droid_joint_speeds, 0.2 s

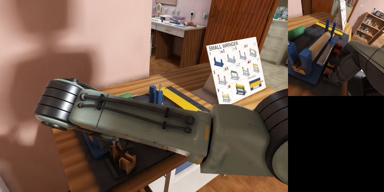R joints -42 23 71 -38 -109 132, 570 235 91, 26 -1 -97, -4 -100 1, 34, tips 19 20 149, 19 93 150, 8 52 89, -13 48 79. Torso joints 768. Base. Camera 219 388 474, 71 -48 -51, -55 -84 2

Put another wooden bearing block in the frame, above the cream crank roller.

[0.03, 0.07, -0.32, 0.04, 0.21, 0.14, 0.75, 0.000, 0.023, 0.000, 0.000, -0.028, 0.000, 0.000, 0.000, 0.000, 0.000, 0.000, 0.000, 0.000, 0.000, 0.000, 0.00]
